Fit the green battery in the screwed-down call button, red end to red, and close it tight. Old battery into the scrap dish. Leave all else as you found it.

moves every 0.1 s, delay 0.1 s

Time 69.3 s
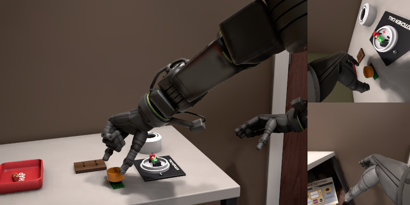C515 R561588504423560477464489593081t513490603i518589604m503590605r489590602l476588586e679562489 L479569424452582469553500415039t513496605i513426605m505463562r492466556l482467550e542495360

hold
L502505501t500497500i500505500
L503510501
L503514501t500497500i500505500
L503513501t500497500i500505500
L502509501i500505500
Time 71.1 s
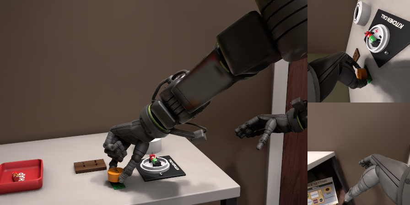C515 R561588504423560477464489593081t513490603i518589604m503590605r489590602l476588586e679562489 L479573424452582469553500415018t513484605i513444606m505463562r492466555l482467549e541497361

L513466509500501500500t501486497i502513496m500500497r500500498l501500498
L524473520499502500500i501513497r500500498
L535484529500504500500m500500497r500500498l501500498
L541494534500505500500e490498511
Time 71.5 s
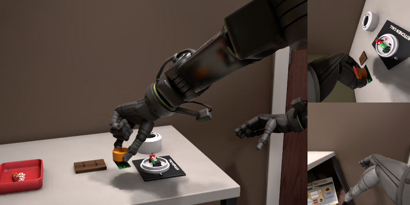C515 R561588504423560478464489593081t513490603i518589604m503590605r489590602l476588586e679562489 L483563427451582470552500415017t513483604i513444605m505463558r492466552l483467547e543494359

L541499533500504500500i502513496m500500498r500500498l500500498
L531505525500503500500m500500498r500500498
L520511516
L510509507m500500498r500499498l500499499
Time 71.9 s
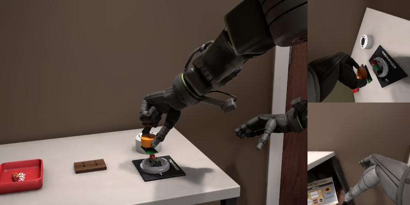C515 R561588504423560477464489593081t513490603i518589604m503590605r489590602l476588586e679562489 L497563439450582472548500412017t513483604i512444605m505463555r492467549l482467544e539495364

L504505503
hold
hold
hold
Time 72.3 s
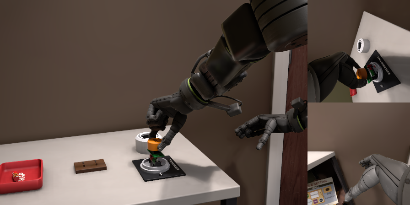C515 R561588504423560478464489593081t513490603i518589604m503590605r489590602l476588586e679562489 L498565440450582473548500412017t513483604i512444605m505463553r492466548l482466544e539495364

Lm500499499r499499499l500499499
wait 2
L502500501500503500500t500488498r500499500
L502501502501505501500i502512497
L502502501i502511497
L501503501t500489498
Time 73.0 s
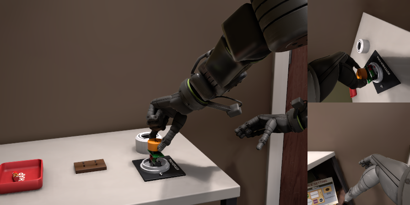C515 R561588504423560477464489593081t513490603i518589604m503590605r489590602l476588586e679562489 L498566441448582475544500410018t512484604i513444605m505462552r492464547l482465543e539496364

L501503501
L501504501
L501504501i501510497
L501504500
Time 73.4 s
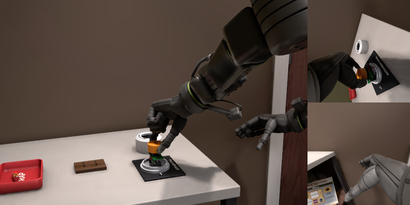C515 R561588504423560477464489593081t513490603i518589604m503590605r489590602l476588586e679562489 L498567441448582476544501410018t512484604i513444605m505462552r492464547l482465543e539496364

Lt501489498
hold
hold
Lt501494499i501505499
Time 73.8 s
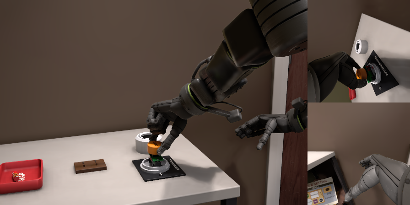C515 R561588504423560478464489593081t513490603i518589604m503590605r489590602l476588586e679562489 L498567441448582476544501410018t512484604i512445605m505462552r492464547l482465543e539497364

L501500500t500499500i500500501
L501499500t500501500i500499500
L501497500t500501500i500499500
L502493501t500502500i500498499
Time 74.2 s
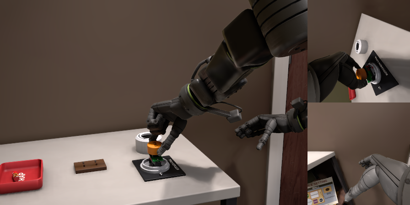C515 R561588504423560477464489593081t513490603i518589604m503590605r489590602l476588586e679562489 L498568441448582476544501410021t512486604i512443605m505462552r492464547l482465543e539497364

L502489501501500499500t500503500i500497500
L501485500504498494500t500507500i500489500m500501504r500500501l500501503
L500483499507497489500t500512500i500485500m500502506r500502505
L499484499509497485500t500515500i500482500m500502506l500502505
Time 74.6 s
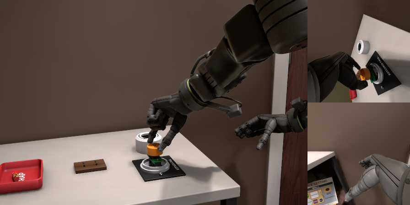C515 R561588504423560477464489593081t513490603i518589604m503590605r489590602l476588586e679562489 L498565441450583477544501410026t512489605i512438605m505462553r492464548l482465543e540495363

L499486500509498484500t501516499i501482500m500500505r500501502
L499491500506499488500t501512498i501485498m500499504r500500502l500500502
Ll501500501
Lr500500502l501500501
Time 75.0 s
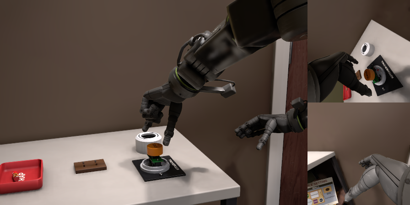C515 R561588504423560477464489593081t513490603i518589604m503590605r489590602l476588586e679562489 L498560441466593484547502412056t513507604i513414605m505464561r492466552l482467548e542492360

Lm500500501r500500502l500500501
Lt500501500l500500501
Lr500500502l500500501
Lr500500501
hold
Lm500500501
Li502496499m499500510
Li504496499m498488529
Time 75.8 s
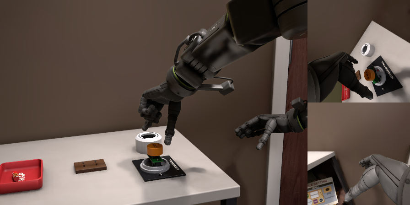C515 R561588504423560477464489593081t513490603i518589604m503590605r489590602l476588586e679562489 L498560441468593485547502412059t513511603i513415605m505463563r492466555l482467550e542492360

Li506497499m499469538
Lm501452530
Lm501465513
Lm501476502
